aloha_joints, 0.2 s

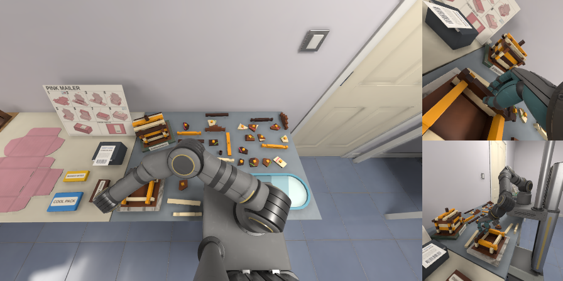R joints -58 64 45 77 92 -80 -54, 209 502 83, 9 0 -100, 100 1 9, 10, tips 12 28 105, 18 50 106, 3 51 105. Torso joints 587. Base. Head 0 58. Camera 8 160 745, 53 0 -85, 0 -100 0
[-1.013, 1.113, 0.793, 1.350, 1.612, -1.400, -0.935, 0.13, 0.012, 0.028, 0.105, 0.018, 0.050, 0.106, 0.003, 0.051, 0.105, 0.587, 0.000, 0.000, 0.000, 0.000, 1.014]

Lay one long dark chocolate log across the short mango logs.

[-1.013, 1.113, 0.793, 1.350, 1.612, -1.400, -0.935, 0.13, 0.013, 0.027, 0.105, 0.018, 0.050, 0.106, 0.003, 0.051, 0.105, 0.587, 0.000, 0.000, 0.000, 0.000, 1.013]
